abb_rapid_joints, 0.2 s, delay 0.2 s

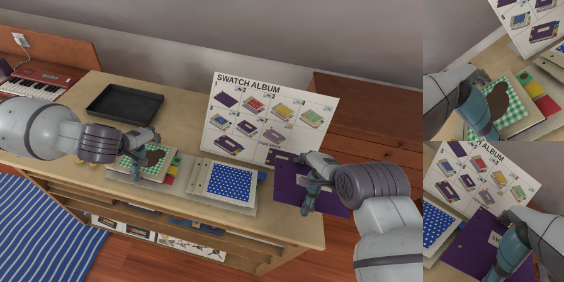R joints 85 73 -54 100 71 -59 17, 757 -478 132, -1 0 -100, 99 15 -1, 119, tips 22 -24 145, 30 140 147, 6 136 151. L joints 101 35 -86 118 35 -91 89, 690 23 56, 3 1 -100, -99 -13 -3, 119, tips 21 22 147, 30 -139 148, 6 -139 149. Torso joints 406. Base. Camera 369 -301 672, 61 19 -77, 37 -92 7
T_ROB_R: MoveAbsJ [84.6,72.8,-53.5,99.9,70.6,-58.9,17.2], vmax, fine, tool0;
T_ROB_R: g_MoveTo 119.0;
T_ROB_R: Set_thumb [22.2,-24.3,144.9];
T_ROB_R: Set_index [30.0,139.8,147.2];
T_ROB_R: Set_middle [6.2,136.0,150.5];
T_ROB_L: MoveAbsJ [101.0,35.2,-86.1,117.6,34.8,-90.9,88.7], vmax, fine, tool0;
T_ROB_L: g_MoveTo 119.0;
T_ROB_L: Set_thumb [21.0,22.0,146.7];
T_ROB_L: Set_index [29.9,-139.0,147.5];
T_ROB_L: Set_middle [5.6,-139.3,149.1];
Set_torso [406.2];
Set_base [0.0,0.0,0.0];

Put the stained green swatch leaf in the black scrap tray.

T_ROB_R: Set_thumb [19.8,-20.4,145.9];
T_ROB_R: Set_index [29.5,127.9,151.3];
T_ROB_R: Set_middle [5.8,130.3,151.6];
T_ROB_L: MoveAbsJ [101.4,35.2,-85.6,117.9,35.5,-91.4,88.5], vmax, fine, tool0;
T_ROB_L: Set_thumb [21.2,11.0,150.1];
T_ROB_L: Set_index [29.9,-131.8,150.7];
T_ROB_L: Set_middle [5.6,-135.1,150.4];
